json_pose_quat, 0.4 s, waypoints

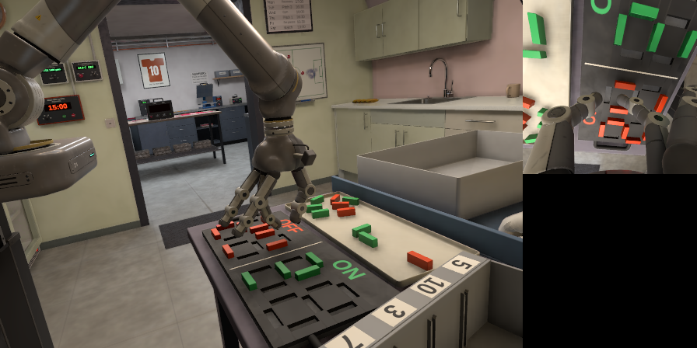R 567 -113 70, -3 -1 -100, -96 -27 4, 24, tips 0 -25 176, 30 122 159, 0 22 178, -30 125 157. Camera 398 -765 337, 19 95 -24, 97 -22 -11
{"arm": {"position": [0.567, -0.113, 0.070], "rotation": [0.015, 0.797, -0.604, -0.010], "gripper": 0.024, "thumb": [0.000, -0.025, 0.176], "index": [0.030, 0.122, 0.159], "middle": [0.000, 0.022, 0.178], "ring": [-0.030, 0.125, 0.157]}}

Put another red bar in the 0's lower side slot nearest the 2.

{"arm": {"position": [0.637, -0.062, 0.071], "rotation": [0.016, 0.875, -0.483, -0.009], "gripper": 0.009, "thumb": [0.000, -0.018, 0.174], "index": [0.030, 0.121, 0.160], "middle": [0.000, 0.011, 0.175], "ring": [-0.030, 0.120, 0.161]}}
